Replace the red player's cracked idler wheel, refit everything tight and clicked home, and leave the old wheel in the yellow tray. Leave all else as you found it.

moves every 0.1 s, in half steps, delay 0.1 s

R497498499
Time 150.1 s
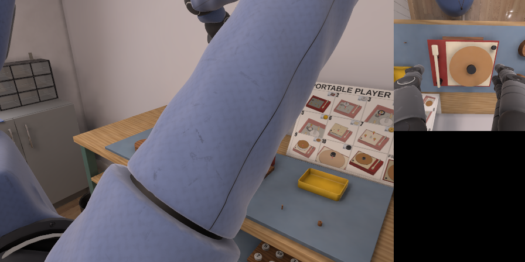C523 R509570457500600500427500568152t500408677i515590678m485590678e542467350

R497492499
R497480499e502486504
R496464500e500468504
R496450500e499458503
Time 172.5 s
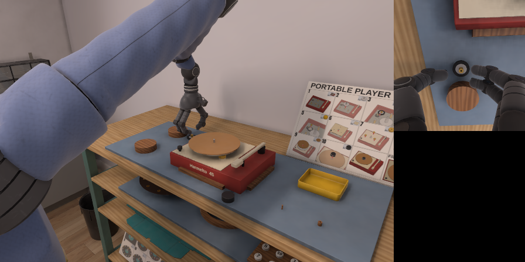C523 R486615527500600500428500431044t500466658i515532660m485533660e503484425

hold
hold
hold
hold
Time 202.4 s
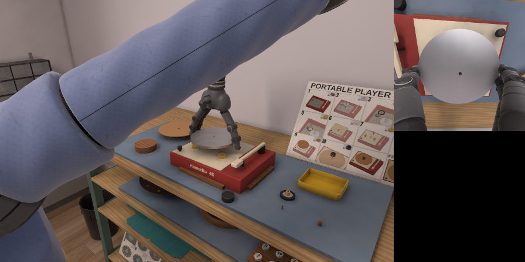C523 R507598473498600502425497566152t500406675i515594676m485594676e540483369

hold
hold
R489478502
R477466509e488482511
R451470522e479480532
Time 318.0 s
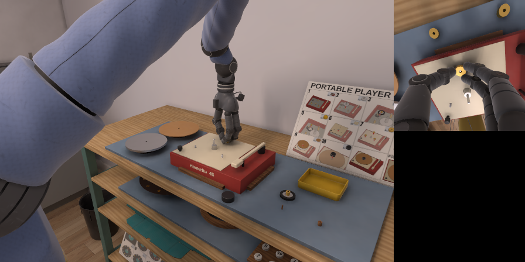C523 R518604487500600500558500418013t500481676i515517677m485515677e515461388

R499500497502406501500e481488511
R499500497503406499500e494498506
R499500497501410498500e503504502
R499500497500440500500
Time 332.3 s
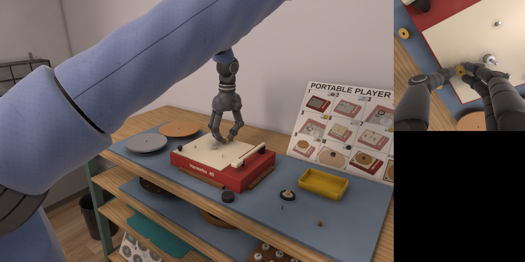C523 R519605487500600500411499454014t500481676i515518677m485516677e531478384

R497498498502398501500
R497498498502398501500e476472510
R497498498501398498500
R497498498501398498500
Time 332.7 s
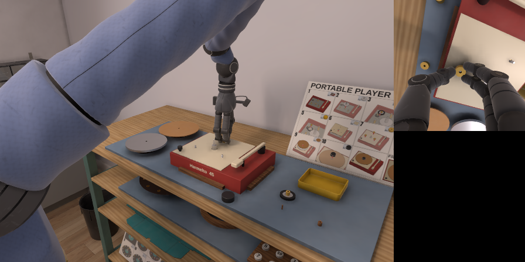C523 R518605487500600500468500405014t500480676i515517677m485515677e525471385

R497498498500398500500e471474514
R498498496500398500500
R498498496500396500500t500508498i500496499e467472514
R498498496500398500500
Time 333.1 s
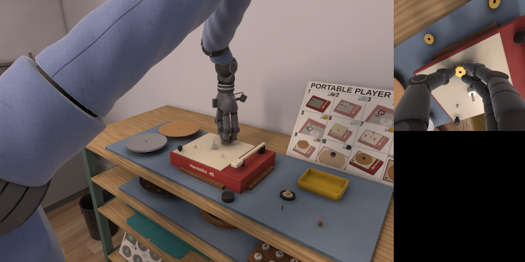C523 R518604487500600500543500410014t500480676i515517677m485515677e518463387

R498498499502402501500
R498498499502406501500
R499498497503406499500e486490510
R499500497501406498500e498500506
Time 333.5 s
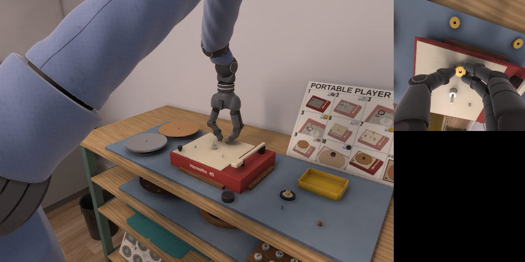C523 R518604487500600500592500461014t500481676i515518678m485515677e511457390

R499500497500428500500e505506503
R498500499500464500500
hold
hold
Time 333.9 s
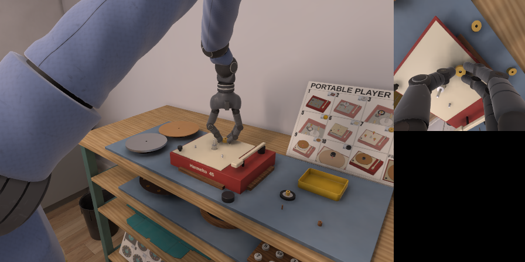C523 R518604486500600500600500503013t500481676i515518678m485515677e510456390

R498498499500504500500t500506498i500496499m500498499e513514499
R497498501500512500500t500502500i500499500m500499500e528526495
R499498502500546500500t500499500i500501500m500501500e553550485
R499496502498582499500t500498500i500502500m500502500
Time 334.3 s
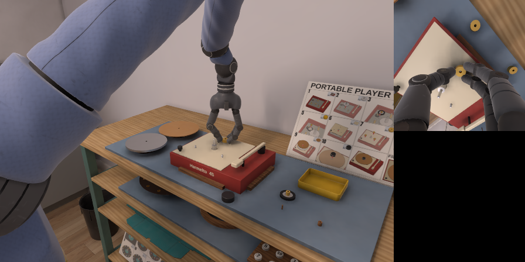C523 R518604486500600500600500495014t500480677i515518678m485516677e513458389

R499498502498598499500t500497500i500504500m500503500
R498496503498602499500t500498499m500503500
R497496501498602499500i500502500
R500496500500602500500m500502500
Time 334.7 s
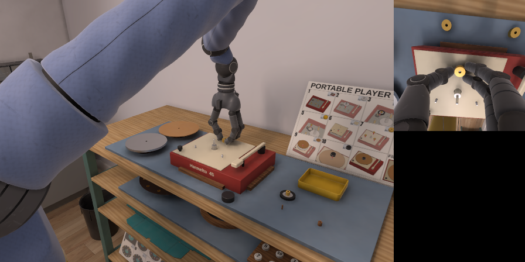C523 R518604487500600500571500430021t500477677i515521678m485519677e522467386

R498498499500600500500m500502500
R500498500498600499500i500501500m500503500e524536500
R497498501498602499500
R497496501498602499500
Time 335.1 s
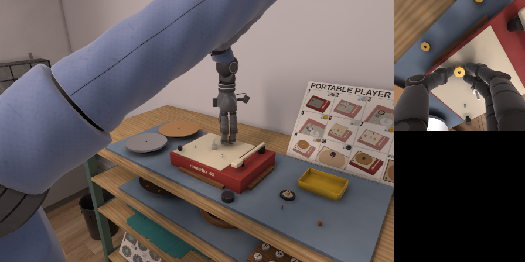C523 R519604487500600500504500400023t500476676i515522678m485521677e529475384

R500498500498600499500e520532499
R500498500498600499500
R498498499500602500500m500500501
R499498497500602500500e519534496
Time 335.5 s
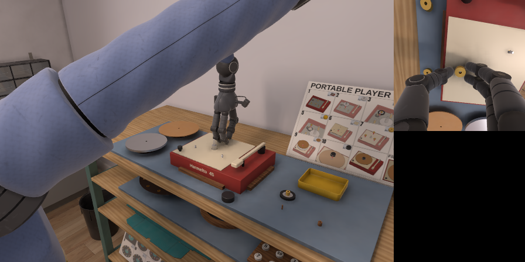C523 R519604487500600500434500425024t500476676i515522678m485522677e533482383

R498498496498600499500
R496496499498600499500t500500501
R496498499500600500500e517532500
R499498497500598500500
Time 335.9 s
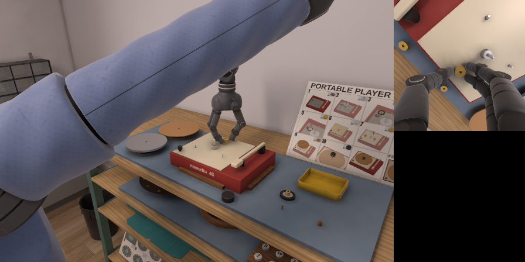C523 R519604486500600500400500490024t500476676i515522678m485522678e537488382

R497496498500596500500
R497498498499596502500e512528501
R497498498497596501500
R496496499498598499500
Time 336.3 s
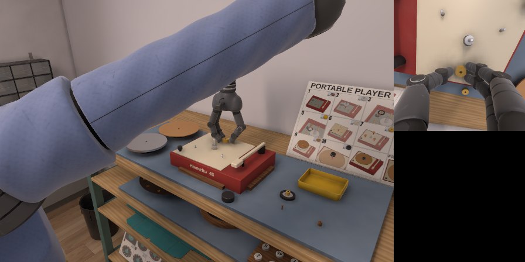C523 R519604486499600500419499559024t500476677i515522678m485522678e540493381

R496498499500598500500e512528501
R497498498500596500500
R497498498500596500500
R496498499498594499500e507524504
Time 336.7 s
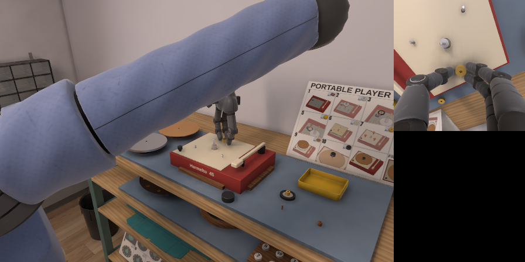C523 R519604486500600500478500598024t500476677i515522678m485522678e542498381

R494496501498590499500e497500505
R494498501500588500500e492486504
R494496501500588500500
R497496501500572500500
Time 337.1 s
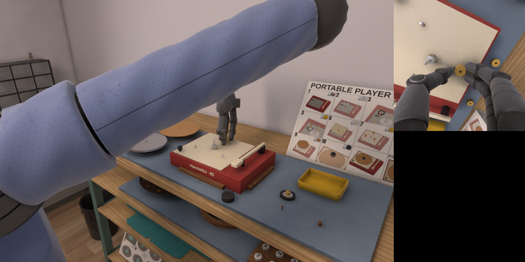C523 R518604486500600500545500590024t500476677i515522678m485522678e542499381

R498498499500538500500
hold
R496498499
hold
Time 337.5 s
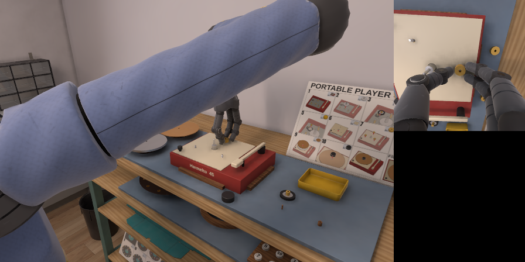C523 R518604486500600500566500575024t500476677i515522678m485522678e543501381

Rt500506500i500495500m500494500e497492501
R497498501500498500500
R497498501500496500500i500495500e494486501
R497498501500494500500t500502499i500499500m500499499e496492502
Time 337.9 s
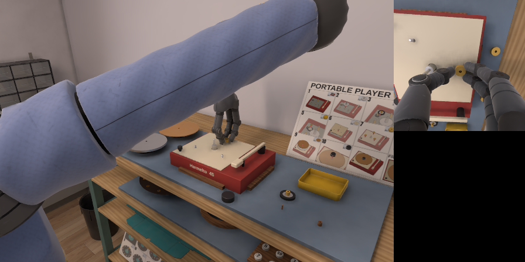C523 R518604486500600500565500576016t500480677i515519678m485518679e542499381

R498500499500488500500t500506497i500498498m500498498
R498500499500478500500t500508497i500496498m500496498
R498498499500460500500t500508497i500495498
R500498500501432498500e494488501
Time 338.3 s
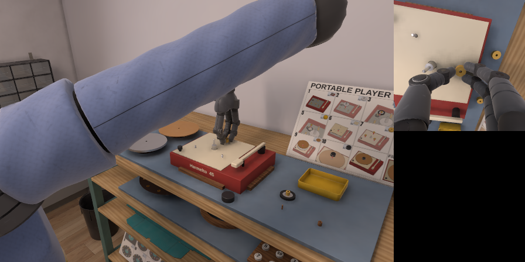C523 R518605486500600500554500584014t500481676i515519678m485516677e542497381

R500498500501410498500t500508497i500493498m500495499
R500498500500404500500e490478501
R499498502502404501500
R497496501502404501500
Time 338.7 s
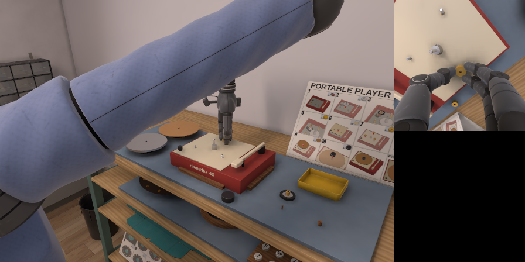C523 R519605486500600500493500600013t500481676i515519678m485515677e540493381

R498498499501402498500e488478504
R497498501501402498500
R497498501500402500500e486476507
R497498501500402500500
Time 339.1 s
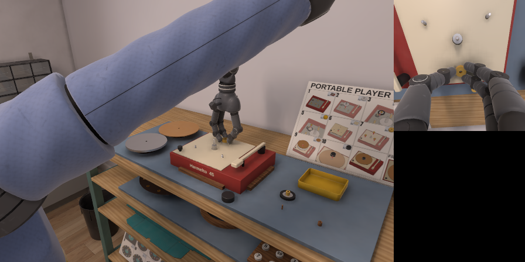C523 R519605486500600500428500570013t500482676i515518678m485516678e537488381

R496498499500402500500e486476507
R496498499500400500500
R496498499500400500500e483476508
R497498498502400501500
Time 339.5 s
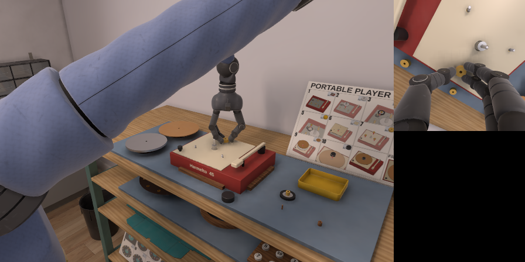C523 R519605487500600500400500503013t500482676i515518678m485516678e534482383

R497498498502400501500e480474508
R497498498500400500500
R495498497501398498500
R495498497501398498500e476472510
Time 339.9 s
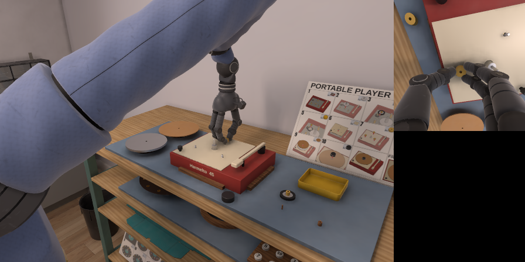C523 R519604487500600500425500434013t500482676i515518678m485516678e529475384

R497498498500400500500
R497498498500400500500e472472513
R498498496500398500500
R498498496500396500500
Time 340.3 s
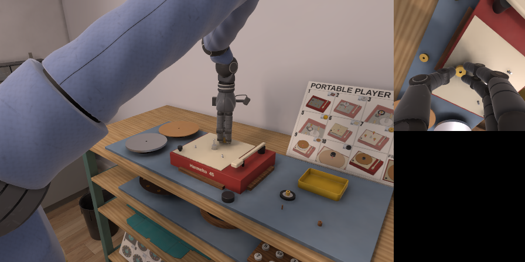C523 R518604487500600500491500400013t500481676i515518677m485515678e523468386

R498498496502396501500e469472513
R498498496502396501500
R498498496501396498500
R497498498501398498500
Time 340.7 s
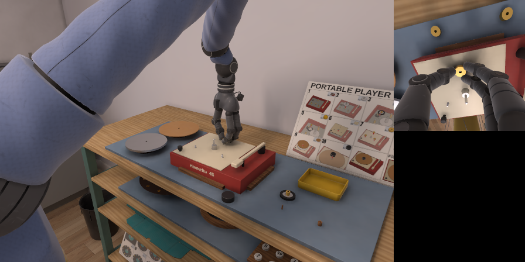C523 R518604487500600500564500423013t500481676i515517677m485515678e516461388

R498498499500402500500
R498498499502404501500e493496507
R499498497502404501500e507506500
R499500497500422500500e507508500
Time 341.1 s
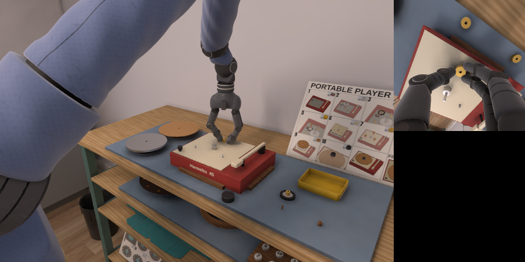C523 R518604486500600500599500486013t500481676i515517677m485515678e510456390

R498498499501460498500
R497498501
R497498501500500500500
hold
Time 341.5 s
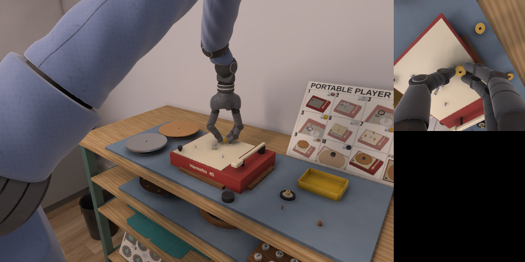C523 R518604486500600500599500513013t500481676i515517677m485515678e511456389

hold
Re511512502
R496496499e518516498
R497494498e519518496
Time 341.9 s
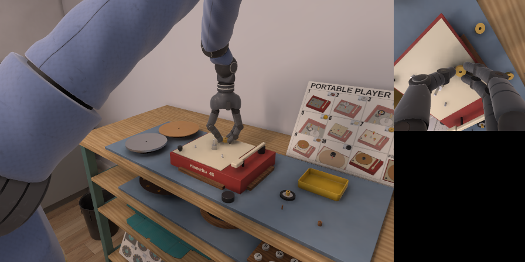C523 R518604486500600500599500512013t500481676i515517677m485515678e511457389

R498492499e518518495
R497488501e518516495
R497486501e517514497
R497484501e515514496
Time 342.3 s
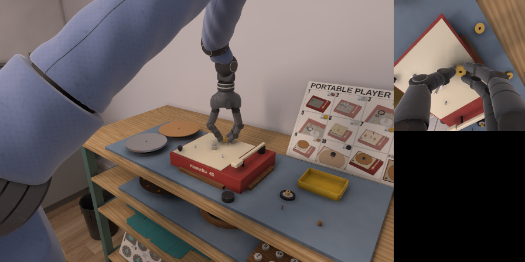C523 R518603486500600500599500512013t500481676i515518678m485515678e515459387

R498486499e515514496
R497488501e510510499
Re505508503
hold
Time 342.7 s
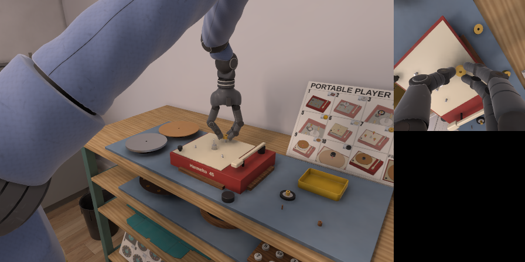C523 R518601486500600500599500512013t500481676i515518678m485515678e517461386

hold
R507480504500508500500e513514499
R519468511500522500500e531532494
R545474523500546500500e556570499
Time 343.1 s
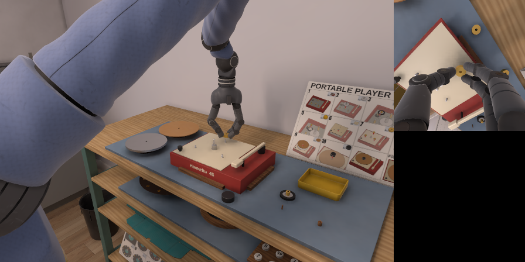C523 R519598487500600500600500508013t500481676i515518678m485515678e518462385

R571488534498568499500e562592513
R586512541498582499500
R585530543498584499500
R563558533498564499500
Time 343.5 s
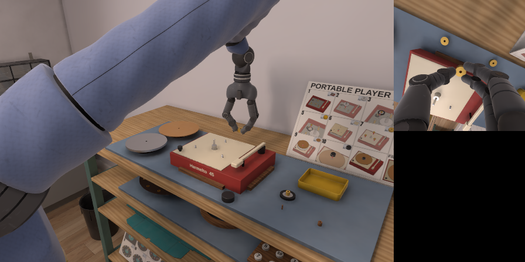C523 R535599494499600500591500458013t500481676i515518678m485515678e528477387

R538576519501542498500
R518574510501522498500t500507498m500497499
R505554503
R497526501
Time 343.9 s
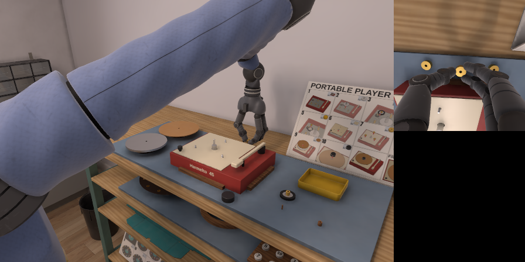C523 R543613498499600499576500435013t500481676i515518678m485515678e532490393

hold
R496496499501500498500
hold
hold
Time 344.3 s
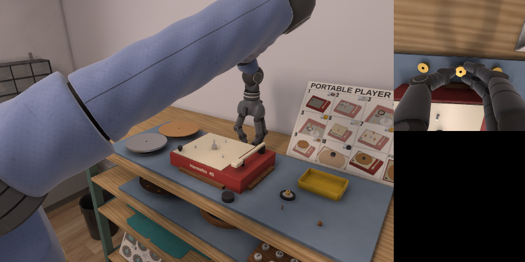C523 R543616498500600500576500435013t500481677i515518678m485516678e533492393

R497502501
R497506501e507522504
R497506501e511532505
R498506499e511528502
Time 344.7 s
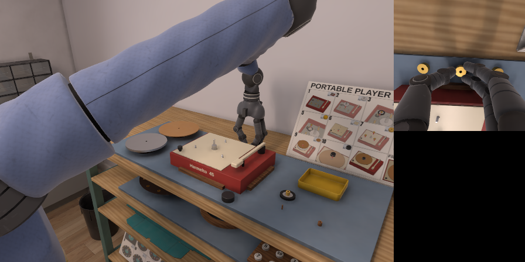C523 R543617499500600500576500435013t500481677i515518678m485516678e534493393

R498506499e508522503
R498506499
R498496499
hold
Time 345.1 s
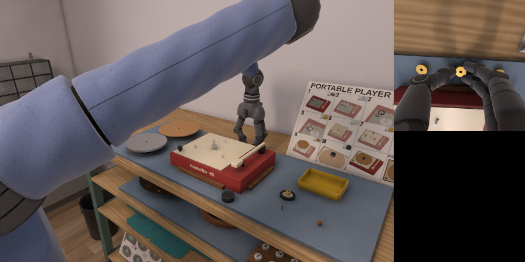C523 R543618499500600500576500435013t500481676i515518678m485516678e536497393

hold
R496496499
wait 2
Rt500503499i500497499m500498499
Rt500501500i500499500m500499500
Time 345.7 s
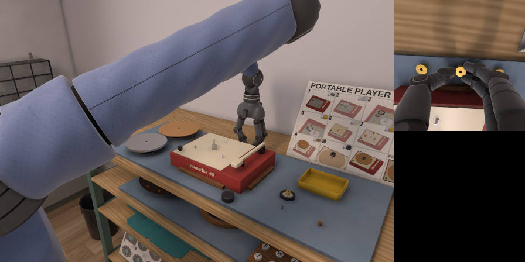C523 R543618498500600500576500435013t500481677i515518678m485516678e535497393

Rt500499500i500502500m500502500
Rt500497500i500503500m500503500
Rt500496500i500504500m500504500
Rt500495500i500505500m500506500
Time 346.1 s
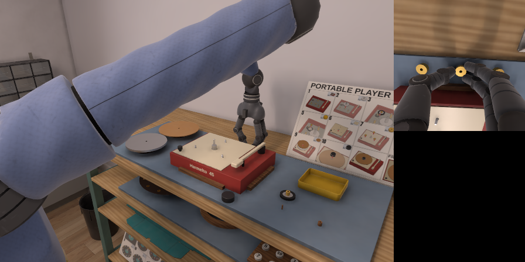C523 R543618498500600500576500435017t500480677i515520678m485517678e535497393

Ri500502500
R498498499
hold
hold
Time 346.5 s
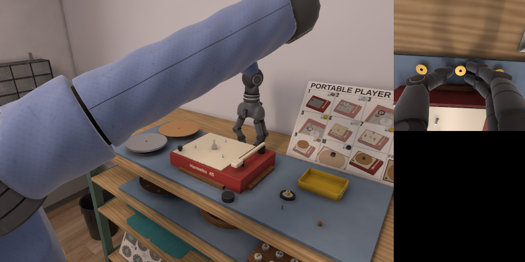C523 R543618498500600500576500435026t500475677i515524678m485523678e535497393

R497494501
R497492501
R496484499
R497476498
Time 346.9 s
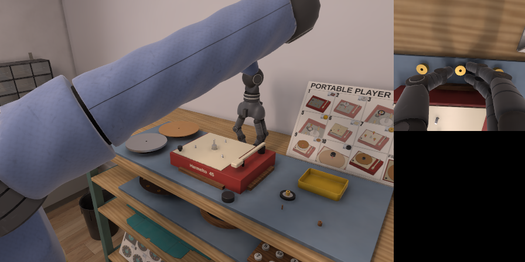C523 R543617498500600500576500435026t500475677i515523678m485523678e535496393

R498466499
R497454501
R497438501
R497422501e481460499
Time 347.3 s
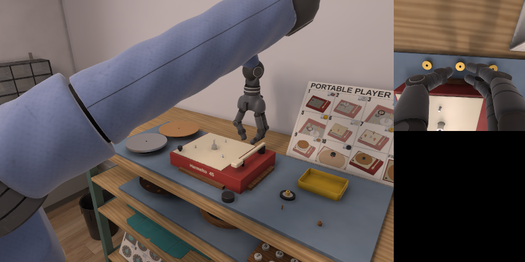C523 R543609498500600500576500435026t500475677i515523678m485523678e534493392

R497418501
R496430499
R496452499
hold
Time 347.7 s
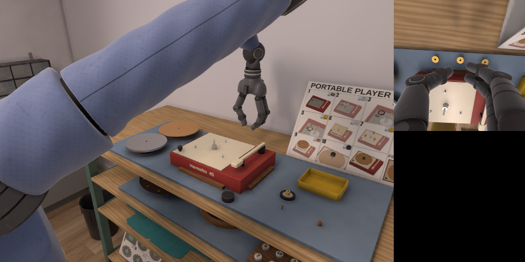C523 R543594498500600500576500435026t500475677i515523678m485523678e531484390

R497494501
hold
hold
Rt500497501i500503501m500504501
Rt500481505i500519505m500519505
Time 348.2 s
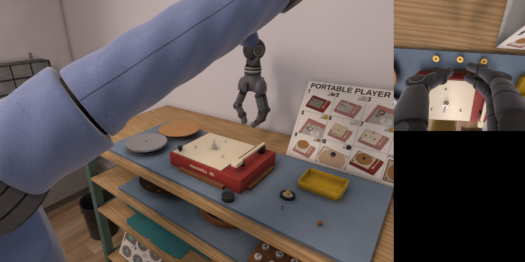C523 R543593498500600500576500435027t500475677i515523678m485523678e530483390

Rt500461506i500542505m500542505
Rt500443500i500558500m500557500
Rt500450494m500545496
Rt500468493i500531494m500531494
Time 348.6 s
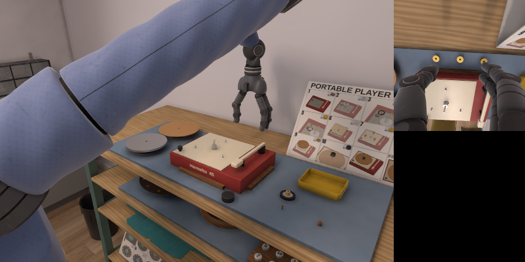C523 R543593498500600500576500435119t500429682i515570683m485570683e530483390

Rm500514496
hold
Ri500502499
R492496497501508498500t500509500i500492500m500492500
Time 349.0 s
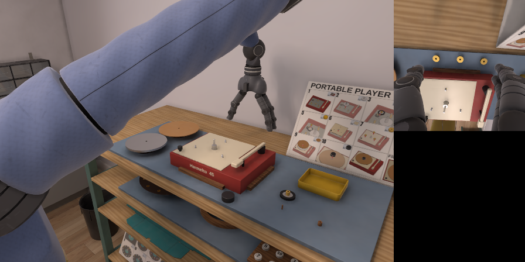C523 R543593498500600500576500435152t500407676i515590678m485590678e530483390

R483496493501522498500t500513500i500488500m500488500
R469496489500540500500t500512500i500489500m500489500
R456498483498558499500t500509499i500490499m500490499e510512492
R449498480498568499500t500507500i500489500m500489500e501494491
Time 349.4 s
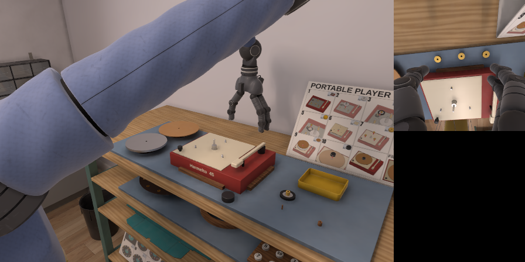C523 R539593497500600500560500420136t500420677i515578679m485578678e532483388

R447496479500572500500t500507500i500489500m500489500e502494489
R444494479499574502500t500506500i500488500m500488500e511508488
R444498476499576502500t500507500i500489500m500489500e517520490
R442500478499580502500t500507500i500489500m500489500e517522490
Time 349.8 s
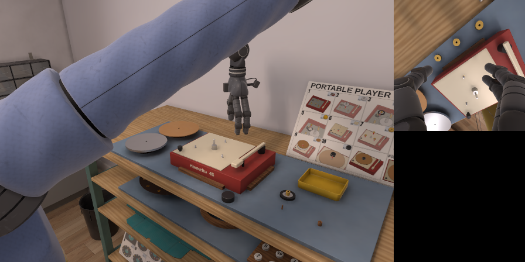C523 R527592492501600500509500400114t500429677i515565678m485564678e533482385

R441498477499582502500t500508500i500489500m500488500
R439496476499582502500t500508500i500488500m500488500
R439496476497582501500t500509500i500488498m500488497
R441498477497582501500t500509500i500488492m500488491e509516497
